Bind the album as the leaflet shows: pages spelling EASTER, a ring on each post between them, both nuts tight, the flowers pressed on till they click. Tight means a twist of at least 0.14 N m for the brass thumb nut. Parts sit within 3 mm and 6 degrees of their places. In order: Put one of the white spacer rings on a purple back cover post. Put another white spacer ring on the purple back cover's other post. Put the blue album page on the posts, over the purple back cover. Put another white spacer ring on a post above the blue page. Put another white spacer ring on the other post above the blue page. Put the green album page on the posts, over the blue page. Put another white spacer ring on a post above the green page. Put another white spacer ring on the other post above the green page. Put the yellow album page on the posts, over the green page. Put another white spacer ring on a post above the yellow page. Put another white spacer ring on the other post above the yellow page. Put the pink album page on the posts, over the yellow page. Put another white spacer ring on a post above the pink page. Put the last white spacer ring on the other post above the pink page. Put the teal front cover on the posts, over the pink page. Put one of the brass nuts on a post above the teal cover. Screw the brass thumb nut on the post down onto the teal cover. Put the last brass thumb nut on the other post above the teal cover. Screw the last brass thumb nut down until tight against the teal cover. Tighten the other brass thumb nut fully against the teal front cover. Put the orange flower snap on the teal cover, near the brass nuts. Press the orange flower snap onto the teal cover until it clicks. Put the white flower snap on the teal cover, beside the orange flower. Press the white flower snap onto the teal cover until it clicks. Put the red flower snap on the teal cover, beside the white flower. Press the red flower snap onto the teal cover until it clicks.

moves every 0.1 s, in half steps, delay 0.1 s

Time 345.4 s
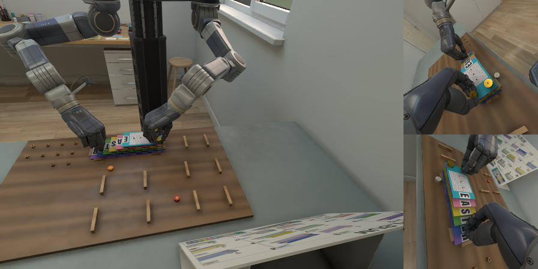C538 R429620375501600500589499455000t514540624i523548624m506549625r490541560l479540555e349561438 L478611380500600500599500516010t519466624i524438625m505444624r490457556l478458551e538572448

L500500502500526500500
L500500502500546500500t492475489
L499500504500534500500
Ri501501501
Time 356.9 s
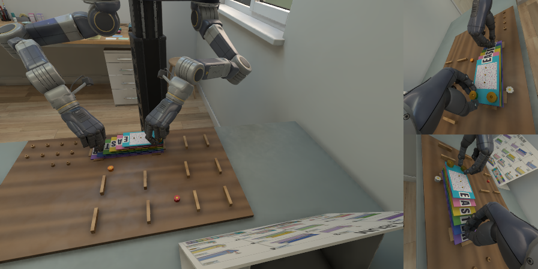C538 R429620375501600500589499454000t514540624i523548624m506549625r490541560l479540555e349561438 L478611380500600500569500572018t515470624i524437626m506438626r490460566l478461559e546577456

L500500502t500495499i499503499m500503498
Lt501484495i498507497m500508496r500499498l501500498
Lt502475490i497512495m500513494r500500497
Lt502477491i498511496m500511495l501499497
L500500502500504500500t502477491i498513496m499512495r500500497
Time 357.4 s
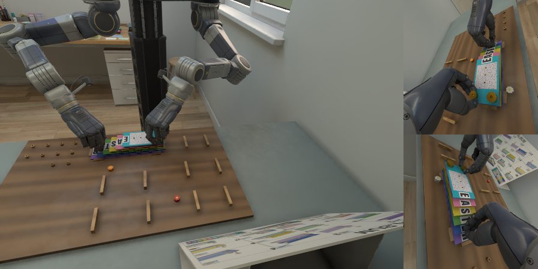C538 R429620375501600500589499454000t514540624i523548624m506549625r490541560l479540555e349561438 L478611380500600500569500572012t516467624i524439625m506440625r490460564l479461557e546577455

L500500502500524500500r500500497l501500498
L500500502500548500500t502475490i497514495m499513494l500500498
R498508502 L500500502500558500500t501473489i497515494r500500497l500500498
L500500502500554500500l500500498
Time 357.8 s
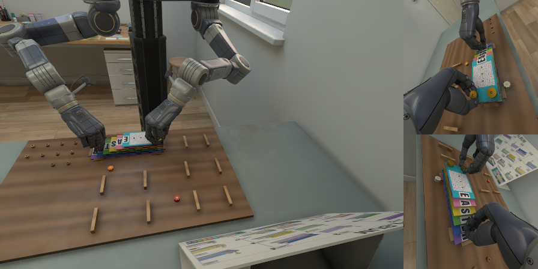C538 R429620375501600500589499454000t514540624i523548624m506549625r490541560l479540555e349561438 L478611380500600500584500554012t519467624i524439626m505442625r490460561l479460555e545576454

L498500502500534500500t496474489i498516494m500510495r500499497l500499498
L499500504
hold
Lt493473489r500499498l500499499
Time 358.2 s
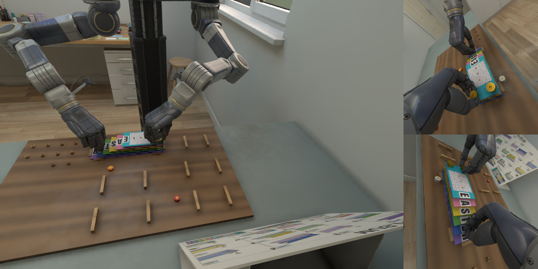C538 R429620375501600500589499454000t514540624i523547624m506549625r490541560l479540555e349561438 L478611380500600500593501536011t521467624i524439626m505443625r490459558l478459552e542574451

hold
hold
L499500504500526498500t494473489r500499499
L499500504500546498500e476474474
L499500506502534500500t503475489i497518493m500508496l500500499
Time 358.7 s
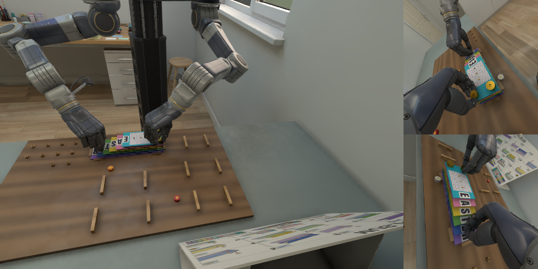C538 R429620375501600500589499454000t514540624i523547624m506549625r490541560l479540555e349561438 L478611379500600499597500525009t511466624i524438626m505444624r490458556l478459551e541574450

Ri501502501 Lt508479491i496520492m500507497
Lt511480493i496521492m500505499
R497508505498500502500 Lt511482493m500508496
Lt512480492i496522492m500509495
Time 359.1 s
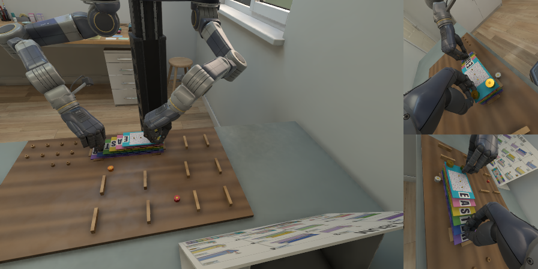C538 R429620375501600500589499454000t514540624i523547624m506549625r490541560l479540555e349561438 L478611379499600500599501516002t507461622i524439626m505448623r490458556l478459551e539571448

hold
hold
Ri500502501 L502502510500526498500
L502502510500546498500t513478491m499507496
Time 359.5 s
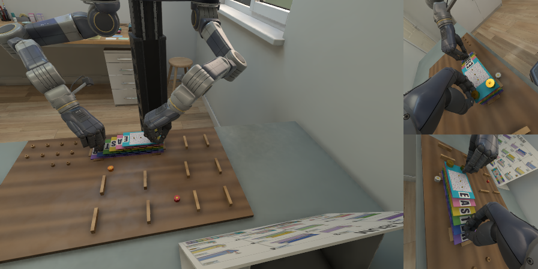C538 R429620375501600499589499454000t514540624i523547624m506549625r490541560l479540555e349561439 L478611379499600499599501513002t508461622i522438626m506450622r490458556l478459550e539571448

L502502510502534500500
Lt513478491
hold
hold
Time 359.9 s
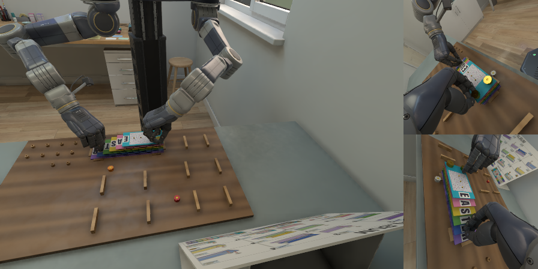C538 R429619375501600500589499454000t514540624i523547624m506549625r490541560l479540555e349561439 L478611379499600499600501494003t509462623i521438627m505451622r490458556l478459550e533567444

hold
L501498504500500500500
hold
hold
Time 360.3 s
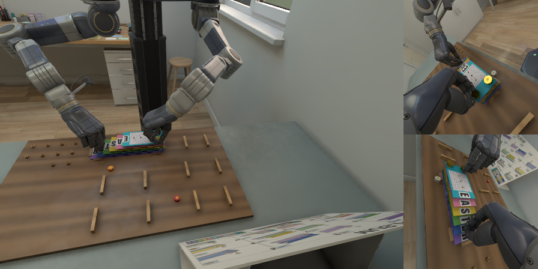C538 R429619375501600499589499454000t514540624i523547624m506549625r490541560l479540555e349561439 L478611378498600499600502494002t511462623i521438627m505452621r490458556l478459550e533567444

hold
L500498502500500500500
hold
L501498506t511477491i499523491m500505498
hold
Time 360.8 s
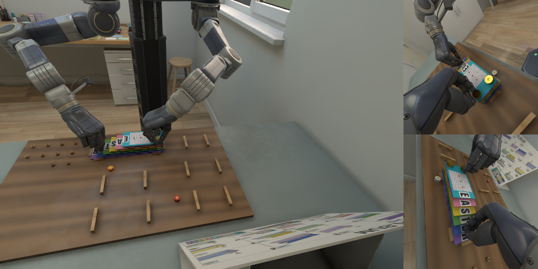C538 R429620375501600499589499454000t514540624i523547624m506549625r490541560l479540555e349561439 L477611378498600498600502494002t512462623i521439626m505452621r490458556l478459550e533567444

hold
Lt505489496i498511496m500502498
Lt499504501i499497501m500502499
Lt499507501i500494501m500500499
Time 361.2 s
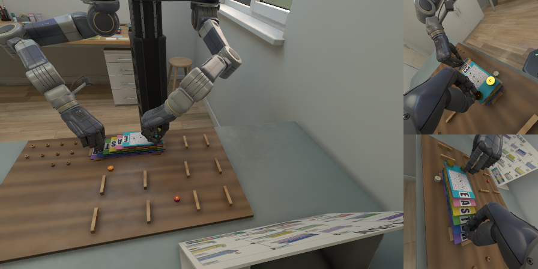C538 R429620375501600499589499454000t514540624i523548624m506549625r490541560l479540555e349561439 L476610378497600498600503493000t513457622i523444625m505450622r490458556l478459550e532567444

Lt500509501i500493501m500499499
Lt501509501i499494500m499497500
Lt502513501i499492499m500489501r500501502l500501501
Lt503518502i500493499m500485503r500502506l501502505
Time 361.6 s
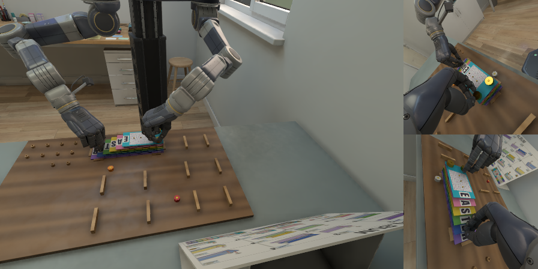C538 R429620375501600499589499454000t514540624i523547624m506549625r490541560l479540555e349561438 L477610378498600498600502493007t511464622i522435626m504448622r490458556l478459551e533567444

Lt504514502i501496500m501486503r500501505l501501504
Lt502504501i501499500m501492502r500501503l501502504
Lt501498501i501501500m501496501r500500502l500501504
Rt500503499 L501496504r500500502
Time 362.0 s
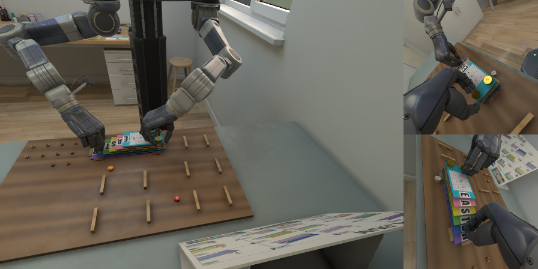C538 R429620375501600499589499454000t514540624i523547624m506549625r490541560l479540555e349561438 L478611378498600499600502494032t515478624i523430626m505433625r490459561l479461555e533567444

L502494510502500498500m501499500r500500502l500499503
Ri501503501 L502492512503494495500r500500502l501500502
L501490506502486498500r500500502
L500490502500478500500r500500502
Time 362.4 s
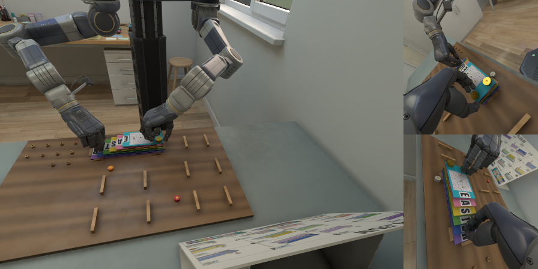C538 R429620375501600499589499454000t514539624i523547624m506549625r490541560l479540555e349561438 L478610380500600500600500495029t515475625i523431626m506431625r490459563l478461559e534567445

L500490502500470500500r500500502
L501490504500464500500
L500490508500464500500
L498494511500464500500
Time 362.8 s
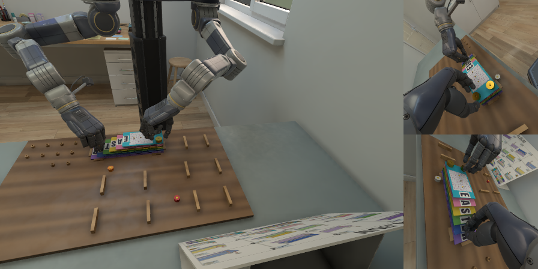C538 R429620375501600499589499454000t514539624i523547624m506549625r490541560l479540555e349561438 L478608380500600500599500517029t515475625i523431626m506431625r490460566l479461560e539570448

R498508502 L498496511498464500500e529510520
Ri501502501 L497496513498464500500
L497496513500466500500
L497496513500466502500
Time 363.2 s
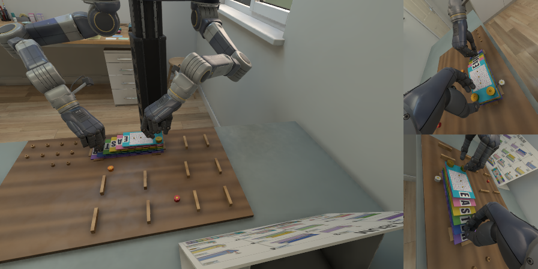C538 R429620375501600499589499454000t514539624i523547624m506549625r490541560l479540555e349561438 L477607382500600499590500543029t515475625i523431626m506431625r490459566l479461560e545573452

L499498513500464502500
L499500515500464500500
L497498513500464500500
L497500513500464500500
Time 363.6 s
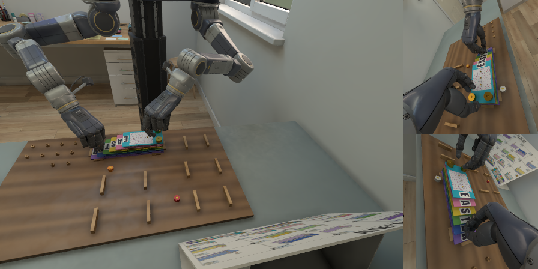C538 R429620375501600499589499454000t514539624i523547624m506549625r490541560l479540555e349561438 L477606385500600500576500566029t515475625i523431626m506431625r490459566l479461560e548576456

L497500513500464500500e505502503
L499500513500466500500
Rt501503499 L499498513500466500500
L497500513500464500500
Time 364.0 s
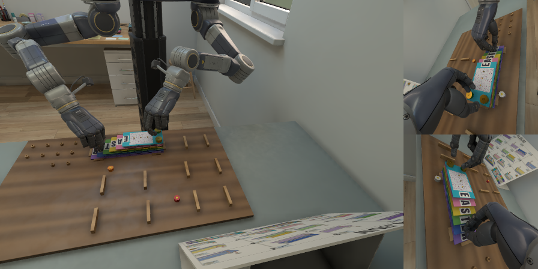C538 R429620375501600499589499454000t514539624i523547624m506549625r490541560l479540555e349561438 L476606387500600499555501583029t515475625i523431626m506431625r490459566l479461560e549577457

L497500513500464500500
L497500513500464500500
L497500513500464500500
L499500513502464500500e483498489
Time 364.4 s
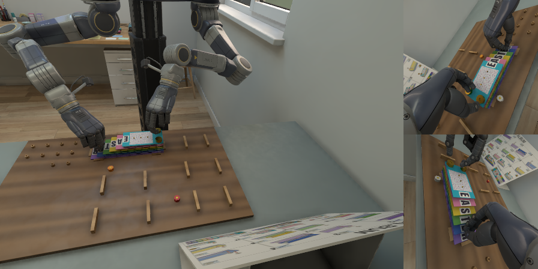C538 R429620375501600499589499454000t514539624i523547624m506549625r490541560l479540555e349561438 L475606390500600499531501595029t515475625i523431626m506431625r490459566l479461560e547579457

L499500513502466500500e483496487
L498500511500468498500e481500490
L498504509500474498500e482502492
L499506506500482500500
